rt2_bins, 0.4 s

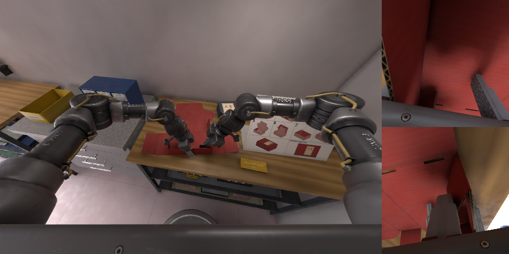R 485 -80 65, 6 42 -91, -100 2 -6, 0. L 489 -2 16, 3 -35 -94, 100 3 2, 76. Base. Head 0 50. Camera 124 1 627, 64 0 -76, 0 -100 0

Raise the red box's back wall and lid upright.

0 157 110 155 113 127 128 118 128 128 128 128 128 128 78 128 128 128 128 128
